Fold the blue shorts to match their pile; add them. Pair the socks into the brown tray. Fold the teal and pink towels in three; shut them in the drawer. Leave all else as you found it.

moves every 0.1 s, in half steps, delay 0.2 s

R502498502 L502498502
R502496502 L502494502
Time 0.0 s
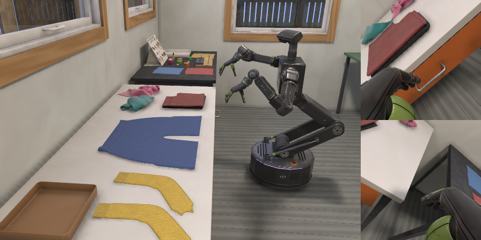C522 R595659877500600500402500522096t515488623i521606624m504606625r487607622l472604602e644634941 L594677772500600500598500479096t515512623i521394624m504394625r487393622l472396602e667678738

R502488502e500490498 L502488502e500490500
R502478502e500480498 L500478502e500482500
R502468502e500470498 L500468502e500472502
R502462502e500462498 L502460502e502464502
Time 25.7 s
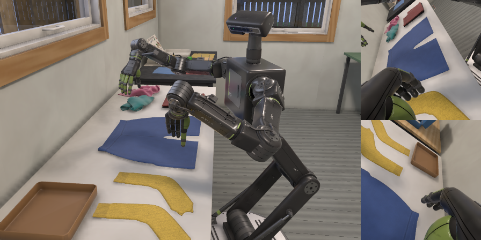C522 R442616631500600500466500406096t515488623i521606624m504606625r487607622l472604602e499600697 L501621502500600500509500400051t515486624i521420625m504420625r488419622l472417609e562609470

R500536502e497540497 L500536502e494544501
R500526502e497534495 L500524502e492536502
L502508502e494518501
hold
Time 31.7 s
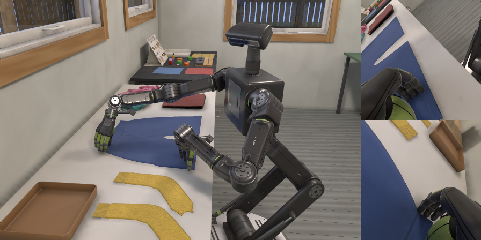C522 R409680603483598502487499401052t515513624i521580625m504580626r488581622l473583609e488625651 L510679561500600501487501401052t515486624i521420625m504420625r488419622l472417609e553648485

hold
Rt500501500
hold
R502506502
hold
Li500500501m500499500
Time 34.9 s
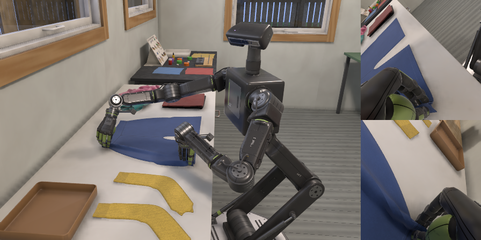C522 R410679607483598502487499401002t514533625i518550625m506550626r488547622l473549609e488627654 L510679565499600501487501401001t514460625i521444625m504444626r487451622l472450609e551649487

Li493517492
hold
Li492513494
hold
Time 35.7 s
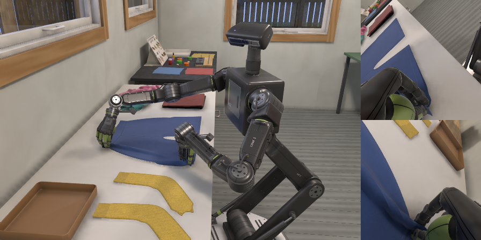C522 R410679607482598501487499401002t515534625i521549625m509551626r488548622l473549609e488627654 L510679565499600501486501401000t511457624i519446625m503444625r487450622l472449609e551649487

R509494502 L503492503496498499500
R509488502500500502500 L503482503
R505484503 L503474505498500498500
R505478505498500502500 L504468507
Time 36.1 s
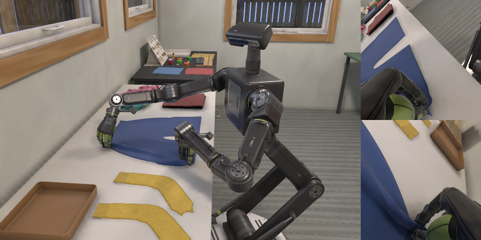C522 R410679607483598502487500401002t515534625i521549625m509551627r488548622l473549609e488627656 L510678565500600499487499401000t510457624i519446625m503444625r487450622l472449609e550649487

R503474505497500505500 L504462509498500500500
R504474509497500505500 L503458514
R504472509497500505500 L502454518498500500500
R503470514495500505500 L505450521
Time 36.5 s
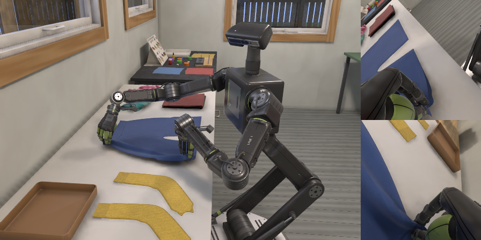C522 R411675608480598501487498401002t515534625i521549625m509551627r488548622l473549609e489628661 L510671567500600498487498401000t510457624i519446625m503444625r487450622l472449609e547647488

R504468516495500505500 L506446525498500500500
R506466517497500503500 L505444530496500501500
R506466519497500503500 L506444534
R505466521495500505500 L507446539498500500500
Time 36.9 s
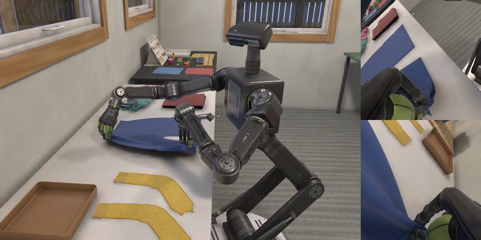C522 R411668611477597498487495401002t515534625i521549625m509551627r488548622l473549609e490628667 L511660572500600497488497401000t510457624i519446625m503444625r487450622l472449609e539644491

R506468525495500505500 L507448541498500500500
R506468525497500505500 L508450545
R506468527497500503500 L509452547498500500500
R507470529497502503500 L510454551
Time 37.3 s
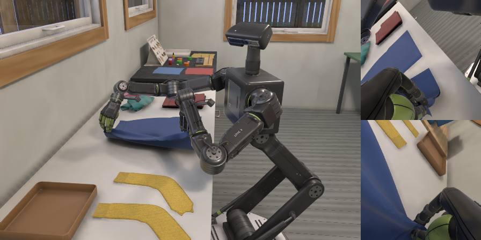C522 R412662615473596495487491401002t515534625i521549625m509551627r488548622l473549609e491628673 L512648580500600495487495401000t510457624i519446625m503444625r487450622l472449609e528638498

R507472531497502503500 L510454553498500500500
R509474531495500503500 L511458557498500500500
R507476531 L511462557498500500500
R505484521498500502500 L506474537
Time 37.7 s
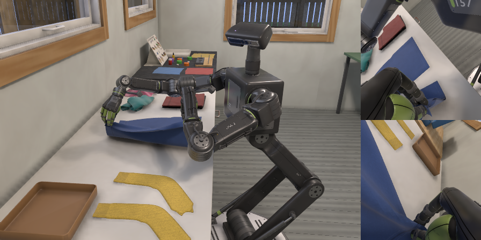C522 R412656622471595492486488402002t515534625i521549625m509551627r487548622l473549609e493627679 L513639592500600493487493401000t510457624i519446625m503444625r487450622l472449609e518631509

R504490507 L503490512
L503498497
hold
hold
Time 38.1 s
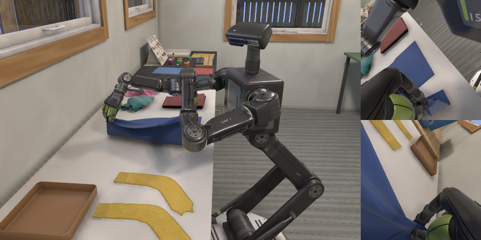C522 R413653626470595491487486402002t515534625i521549625m509551627r487548622l473549609e494627683 L514635599500600492487492401000t510457624i519446625m503444625r487450622l472449609e513626517

hold
hold
hold
L503498497
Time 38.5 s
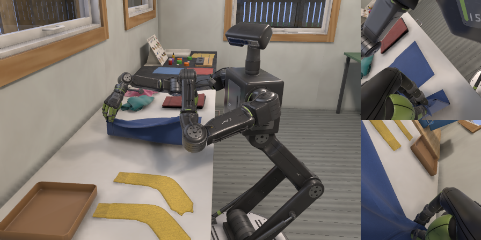C522 R413653626470595491487486402002t515534625i521549625m509551627r487548622l473549609e494627683 L514635599500600493487493401000t510457624i519446625m503444625r487450622l472449609e513627517

hold
hold
hold
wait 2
R504490507498500502500 L505480513e490472510
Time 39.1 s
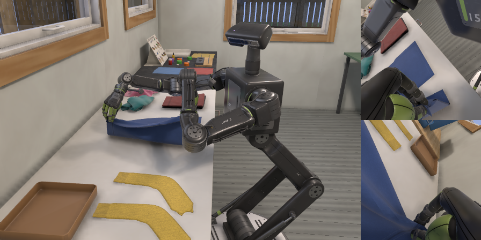C522 R413653626470595491487486402002t515534625i521549625m509551627r487548622l473549609e494627683 L514635599500600493487493401000t510457624i519446625m503444625r487450622l472449609e513627517

R506484515497500503500 L508462527498500500500e481444517
R506482519497500503500 L510454535e480442527
R507482521497498503500e506492517 L508456537
R507484529497498503500 L510462551500502502500
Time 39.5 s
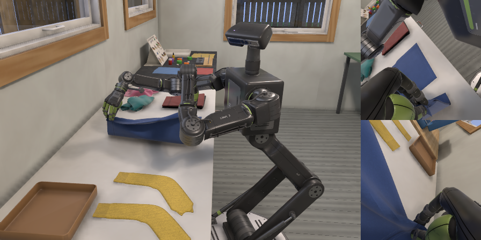C522 R413652628469594489487485402002t515534625i521549625m509551627r487548622l473549609e495627685 L515630602500600492487492401000t510457624i519446625m503444625r487450622l472449609e511621519

R506482537497500503500 L513470567498502502500
R510486543494500501500 L515478576e486458573
R509488541494500501500 L514482573498500500500
R508492525e504500509 L508490543e496460530
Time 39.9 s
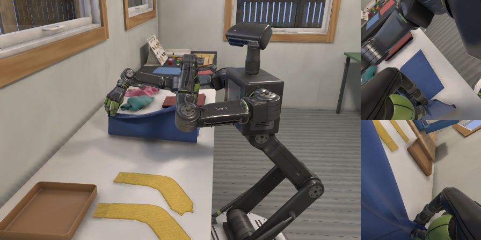C522 R414648635467593486488481403002t515534625i521549625m509551627r487548622l473549609e497626690 L517622615499600491486490401000t510457624i519446625m503444625r487450622l472449609e506611531

Re500500502 L505496511
hold
hold
R502496500
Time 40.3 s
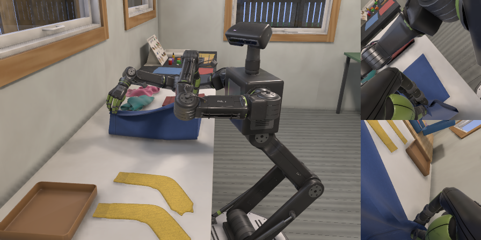C522 R415648640467593484488479403002t515534625i521549625m509551627r487548622l473549609e499626693 L518621624499599490486489401000t510457624i519446625m503444625r487450622l472449609e505604539

hold
L502498500
R501498496 L501498496 B500499500
R500498492 L502498491 B499498500
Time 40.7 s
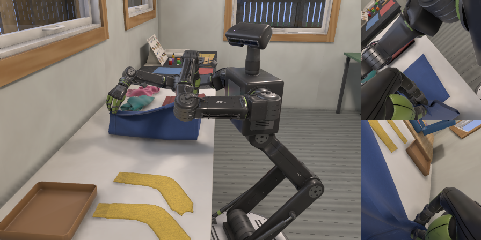C522 R415648640467593484488479403002t515534625i521549625m509551627r487548622l473549609e499626693 L518621624499599490486490401000t510457624i519446625m503444625r487450622l472449609e505604538

R502496491 L502498489 B499496500
R502496491 L504498489 B499495500
R501498487 L502498489 B498494500
R500498484 L501498485 B498493500
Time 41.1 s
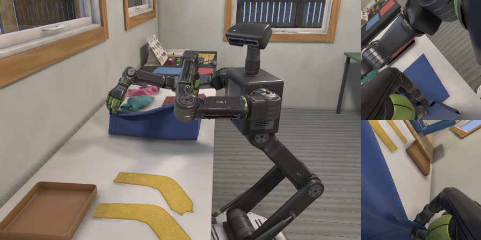C522 R415647640467593485488480403002t515534625i521549625m509551627r487548622l473549609e499626693 L518621623499600490487490401000t510457624i519446625m503444625r487450622l472449609e506604538

R502496481 L502496481 B498492500
R501496479 L501496479 B498491500
R501496477 L499498478 B497490500
R499496478 L501498475 B497490500
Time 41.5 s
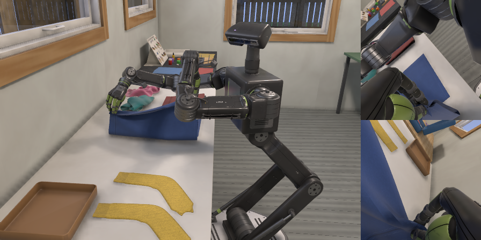C522 R415648640467593485488480403002t515534625i521549625m509551627r487548622l473549609e499626695 L518621623499599490486490401000t510457624i519446625m503444625r487450622l472449609e506605539

R501498475 L502498475 B497489500
R500498471 L500498471 B496488500
R500498471 L498498472 B496487500
R500496471 L500498471 B496486500
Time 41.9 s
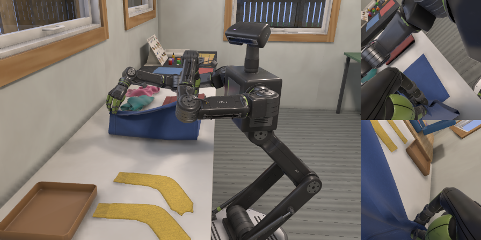C522 R415648639467593485488480403002t515534625i521549625m509551627r487548622l473549609e498626697 L518621623499600490487490401000t510457624i519446625m503444625r487450622l472449609e507606539

R499496467 L501498469 B496485500
R499498467 L501498467 B496485500
R499496467 L499496467 B496485500
R498496466 L498498466 B496484500
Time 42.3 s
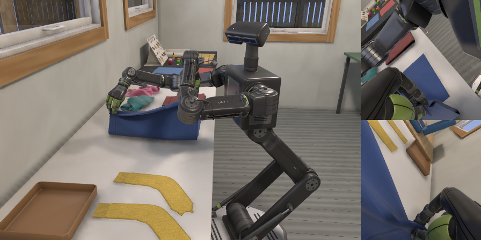C522 R415648640467593485488480403002t515534625i521549625m509551627r487548622l473549609e497626700 L518621623499600490486490401000t510457624i519446625m503444625r487450622l472449609e509607540

R498496466 L500498465 B496484500
R500498465 L501498467 B495484500
R501498467 L498498466 B495484499
R500496465 L500498465 B495484500
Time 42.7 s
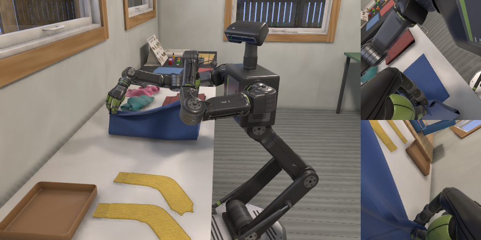C522 R415648639467593485488479403002t515534625i521549625m509551627r487548622l473549609e495626703 L518621623499600490486490401000t510457624i519446625m503444625r487450622l472449609e512609541

R498496466 L500496465 B496484500
R498498464 L498496466 B496484500
R497498468 L499498467 B496484500
R499496467 L499498467 B495484500
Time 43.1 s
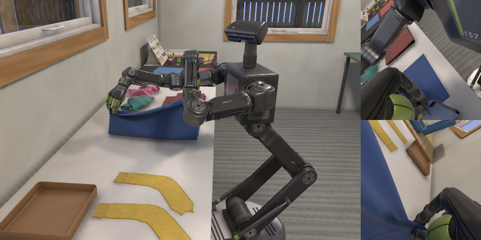C522 R415648639467593485488480403002t515534625i521549625m509551627r487548622l473549609e494626705 L518621623499599490486490401000t510457624i519446625m503444625r487450622l472449609e515610542

R501496469 L501498467 B496485500
R501496469e494490481 L501498469 B496486500
R499498469 L499498469 B496486500
R499498469 L500498471 B496486500
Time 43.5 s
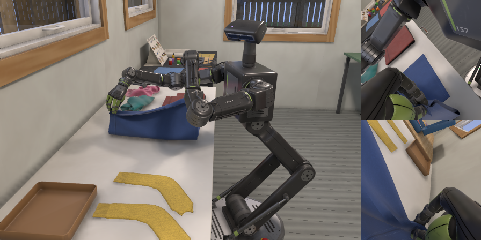C522 R415648640467593485488480403002t515534625i521549625m509551627r487548622l473549609e493625707 L518621623498599490486490401000t510457624i519446625m503444625r487450622l472449609e518612543

R500498473 L501498475 B497488500
R499496478 L499498476 B497489500
R501496475 L499498476 B497489500
R499498480 L501498479 B497490500
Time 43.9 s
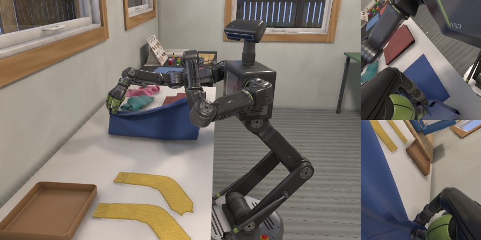C522 R415648640467593485488480403002t515534625i521549625m509551627r487548622l473549609e493624709 L518621623499599490486490401000t510457624i519446625m503444625r487450622l472449609e522613545

R500498482 L502498481 B497491500
R500496484 L500498484 B497492499
R503496485 L501498485 B498492500
R501496487 L501498487500498500500 B499494500
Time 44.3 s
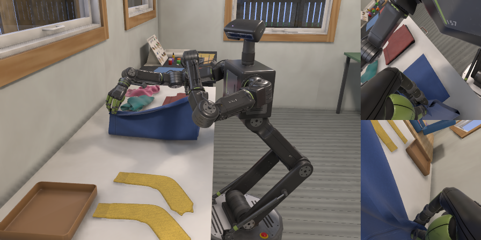C522 R415648639467593485488480403002t515534625i521549625m509551627r487548622l473549609e493623710 L518621623499599490486490401000t510457624i519446625m503444625r487450622l472449609e525614546

R500498490 L500498490 B499495500
R500498492 L502498491 B499496500
R503498495 L503496495
L503496497 B499499500
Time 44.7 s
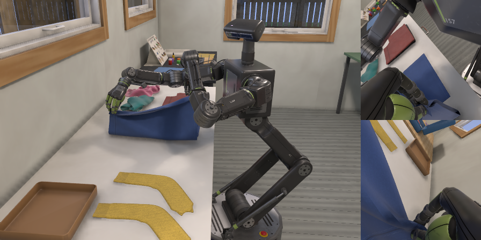C522 R415648640467593485488480403002t515534625i521549625m509551627r487548622l473549609e492623711 L517621623499599490487490401000t510457624i519446625m503444625r487450622l472449609e526615547

R503498497
hold
hold
hold
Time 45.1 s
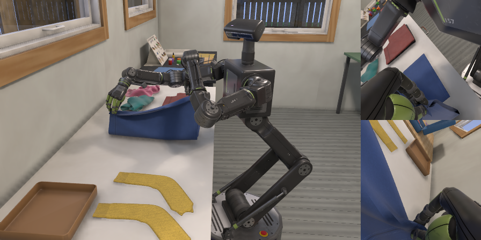C522 R415648640467593485488480403002t515534625i521549625m509552627r487548622l473549609e493623711 L518621623499599490487490401000t510457624i519446625m503444625r487450622l472449609e527615547

hold
hold
hold
hold
hold
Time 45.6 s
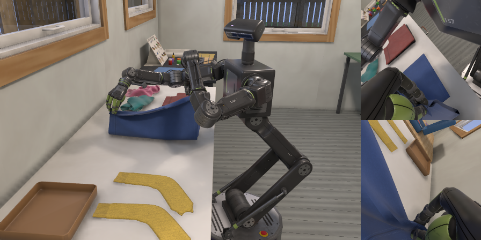C522 R415648639467593485488480403002t515534625i521549625m509552627r487548622l473549609e493623711 L518621623499599490487490401000t510457624i519446625m503444625r487450622l472449609e527615547

hold
R506494525496500501500 L507498539
R509492549494500501500 L512500579498500500500
R508494562490500500500 L514504599496500501500
R509500557488500501500 L514508597
R509506555488500501500 L515514591498500500500
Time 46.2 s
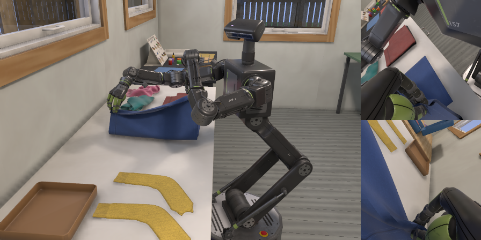C522 R416647644466593483488478403002t515534625i521549625m509552627r487548622l473549609e494624716 L519621631499599490487489401000t510457624i519446625m503444625r487450622l472449609e522613553

R510510551488500501500 L516520587
R509512549488500501500 L515530585498500502500
R509516547488498501500 L515536583
R508520545485498499500 L514542579498500500500
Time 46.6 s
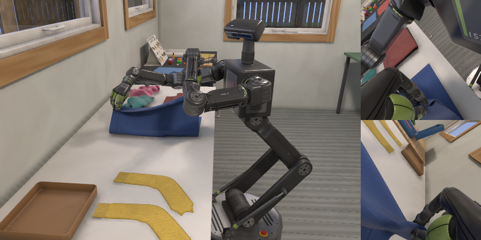C522 R417648656466590474487469406002t515534625i521549625m509552627r487548622l473549609e497630726 L521624652499599487487487402000t510457624i519446625m503444625r487450622l472449609e514610570

R508524543487498499500 L513548575498500500500
R507526541487498499500 L514554569e494502555
R508528537487498499500 L513556565498500502500e495476542
R508532533487498499500 L511560559e496458536
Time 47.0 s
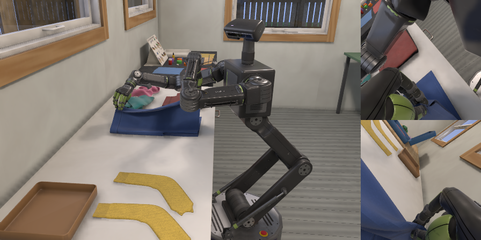C522 R418653666467588465488459409001t515534625i521549625m509552627r487548622l473549609e502636733 L524634669498599484487484402000t510457624i519446625m503444625r487450622l472449609e511612586

R505532532487498497500 L508564554500498500500e499454533
R504534528487498497500e509514502 L507568548500498500500e501472539
R506534525487498497500 L507566541498500500500e500506543
R505528521489498498500 L508562533e500532537
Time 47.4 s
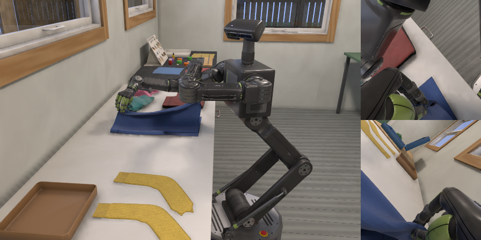C522 R419660674469584456489450414001t515534625i521549625m509552627r487548622l473549609e505641735 L526647683498598483487483402000t510457624i519446625m503444626r487450622l472449609e510604594

R506534515489496498500 L506562527500500502500
R505530511489496498500 L505556521498498502500e504544528
R502520510489498498500 L504550518e507552521
R501524506489498496500 L504548509498500500500e508556517
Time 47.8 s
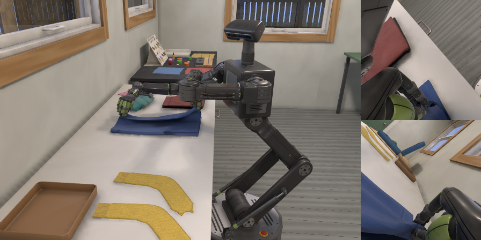C522 R420669679472580448489443419001t515534625i521549625m509552627r487548622l473549609e507645735 L527662691498598481487481403000t510457624i519446625m503444626r487450622l472449609e510609603

R502522502489496498500 L505540505e509554510
R502510500494498499500 L502520502e506532507
R504498499 L502504500e503510503
hold
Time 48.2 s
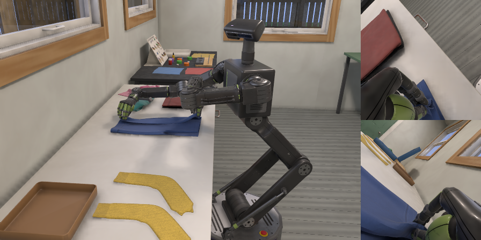C522 R420674681474576440490436424001t515534625i521549625m509552627r487548622l473549609e505644730 L527673694498598479487479403000t510457624i519446625m503444626r487450622l472449609e512620606

hold
hold
hold
R503496497
R503496495
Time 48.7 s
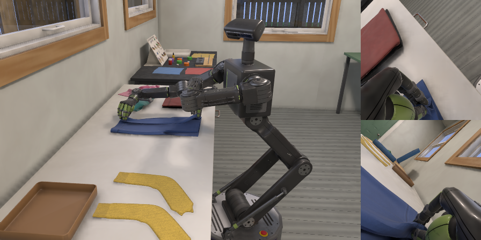C522 R420674681474575439490436424001t515534625i521549625m509552627r487548622l473549609e505644730 L527674694497598479488479403000t510457624i519446625m503444626r487450622l472449609e512621607

hold
hold
hold
R504498499t504534484i498483492m496488493r500502500l499502501 L504500501t508471485i501516493m501510496r500499500l500498500
R504498501t502515494i500502500m496501498r499511501l497512502 L505502503t506491495i502501498m501498499r499488501l498491501
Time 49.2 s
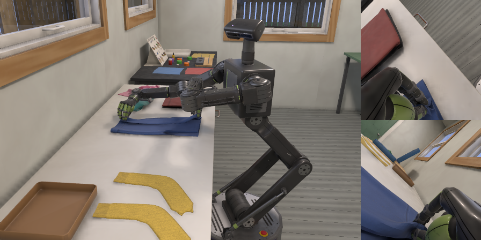C522 R420674680474575440490436424001t515534625i521549625m509552627r487548622l473549609e505644730 L527673694497598480488479403000t510457624i519446625m503444626r487450622l472449609e512621606

R503500503t501491499i500517501m497516499r499521501l498525501 L503502503t505517501i502485501m501485500r499478501l499479501
R503500505t501481500i500525500m499522499r500522500l501525499 L503502503t504526501i501480500m501481499r500476500l501479500
R503500503t501477501i499524499m499520499r501514499l502514499 L502502502t503529502i500478500m501483500r501486499l502484499
R505500503t500487501i499513499r501509499l502508498 L502502502t500514500i500489499m500492500r501493499l501491499
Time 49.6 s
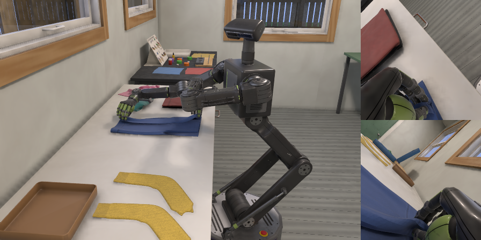C522 R420674681474575439490436424013t515533623i521560626m505562626r487563623l470567611e505644730 L527674695497598480487479403013t514464623i521437626m504434625r486434623l470434611e512622607

R504500501t500497500i500504499m500504499r500506499 L501502504t500504500i500497500m500498500l500494499
R505500503 L501500504
R504498509i500499500l500501500 L504500509t500499500
R506498517 L506498515
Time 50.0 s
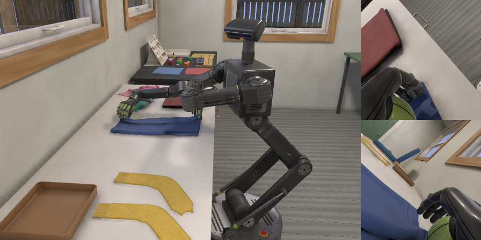C522 R420675682474575439490436424046t515517624i521577625m504577625r487576622l473579609e505644730 L527675696497598479488479403046t515484624i521423625m504423625r487423622l472421609e512622608

R506496519 L506498519
R506496517 L504498518e507514523
R504496518 L504498518e509520521
R504496518 L506498517e509518523
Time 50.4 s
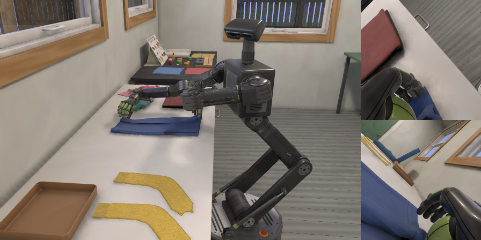C522 R421675686474575439490436424045t515517624i521577625m504577625r487577622l473580609e506644731 L528675700497598479487479403045t515483624i521423625m504423625r487423622l472420609e513622612

R506494517 L506496517e508512519
R506494519 L504498520
R506496519 L504498518
R506496517 L506498517
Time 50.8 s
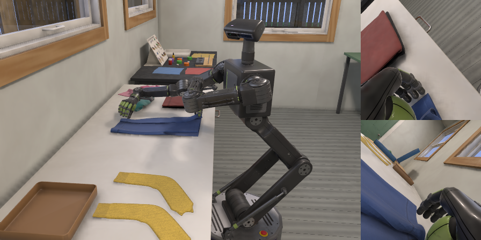C522 R421675690474575440490436424045t515517624i521577625m504577625r487577622l473579609e506643733 L528675704497598479487479403045t515483624i521423625m504423625r487423622l472420609e515626616

R506494515 L504498509
R506494515
R506496509
hold
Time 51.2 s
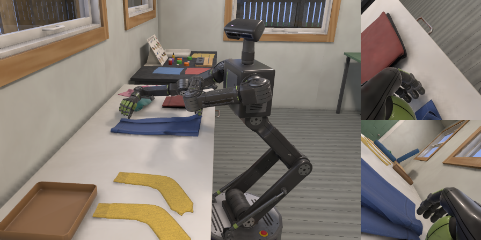C522 R422674694474575439490436424045t515517624i521577625m504577625r487577622l473579609e506642734 L529675707497598479488479403045t515483624i521423625m504423625r487423622l472420609e516626619

hold
hold
R507474503 L500474492
R511452504 L496450484
R513442505 L496440480e489464486
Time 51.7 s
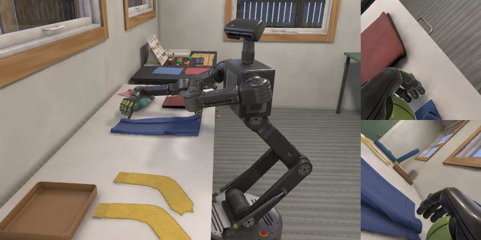C522 R422674695474575439490436424045t515517624i521577625m504577625r487577622l473579609e506642735 L529675707497598479487479403045t515483624i521423625m504423625r487423622l472420609e516626619

R516444507502500500500 L494442475e485446479
R533448517509506496500 L490448457502492502500e480440457
R551454525519512494500 L486456440506482501500e480446431
R562450531523514493500 L486456427508478500500e483438416
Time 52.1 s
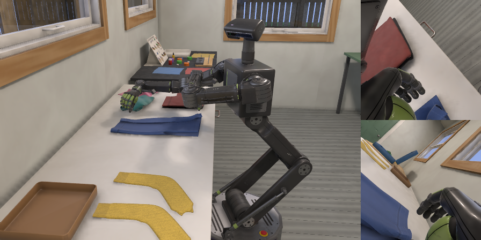C522 R424664697474576440490436424045t515517624i521577625m504577625r487577622l473579609e509641741 L527664703497598480487480403045t515483624i521423625m504423625r487423622l472420609e513618615

R567444532524516490500e563462586 L483452418508476500500e491436408
R571448533528518489500 L482452412506474501500e499458406
R572444535528518489500 L482448412508474500500e507474404
R572446535528518489500 L482450412508474500500e514478398
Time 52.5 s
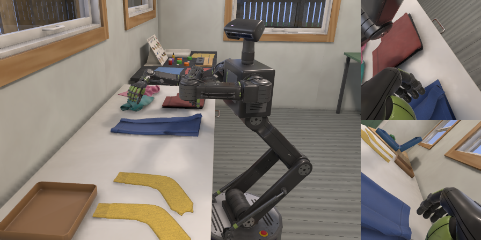C522 R436654705474586457477451416045t515517624i521577625m504577625r487577622l473579609e523638760 L524654688499599485503485401045t515483624i521423625m504423625r487423622l472420609e510605597

R572448535528516487500 L480450414508474500500
R572446535528516487500 L480448414508474500500e526494408
R570446537528518489500 L482450412509472502500e533500410
R570448537528518489500 L482450412509474502500e541494409
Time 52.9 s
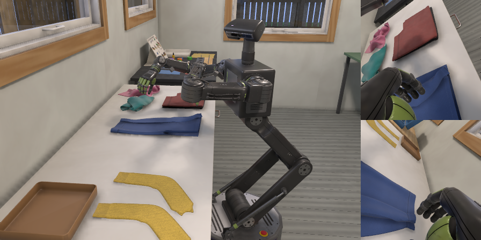C522 R451643714476595480462473411045t515517624i521577625m504577625r487577622l473579609e536623773 L520643670500600492523492403045t515483624i521423625m504423625r487423622l472420609e513599574

R570448537528518487500 L482450412506474501500
R554460529521514491500 L487460433504480501500
R525480513511506495500 L495482468502490500500
L499496494
